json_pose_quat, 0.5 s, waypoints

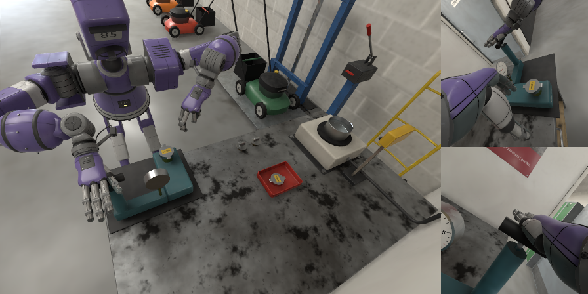R 576 -117 176, 47 3 -88, 88 -1 47, 29, tips 56 104 74, 27 143 97, 4 153 102, -17 145 97. L 390 203 216, 0 0 -100, -55 84 0, 81, tips 15 1 125, 24 -94 126, 6 -94 126, -10 -40 66. Camera 931 -7 753, -54 36 -76, 44 89 10
{"right": {"position": [0.576, -0.117, 0.176], "rotation": [0.159, 0.686, 0.685, 0.184], "gripper": 0.029, "thumb": [0.056, 0.104, 0.074], "index": [0.027, 0.143, 0.097], "middle": [0.004, 0.153, 0.102], "ring": [-0.017, 0.145, 0.097]}, "left": {"position": [0.390, 0.203, 0.216], "rotation": [0.002, -0.286, 0.958, 0.000], "gripper": 0.081, "thumb": [0.015, 0.001, 0.125], "index": [0.024, -0.094, 0.126], "middle": [0.006, -0.094, 0.126], "ring": [-0.010, -0.040, 0.066]}}

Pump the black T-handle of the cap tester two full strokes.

{"right": {"position": [0.575, -0.120, 0.210], "rotation": [0.169, 0.686, 0.687, 0.170], "gripper": 0.031, "thumb": [0.056, 0.103, 0.075], "index": [0.027, 0.144, 0.096], "ring": [-0.018, 0.145, 0.097]}, "left": {"position": [0.393, 0.203, 0.215], "rotation": [0.001, -0.286, 0.958, 0.000], "gripper": 0.080, "index": [0.024, -0.095, 0.126], "middle": [0.006, -0.095, 0.126], "ring": [-0.010, -0.041, 0.066]}}
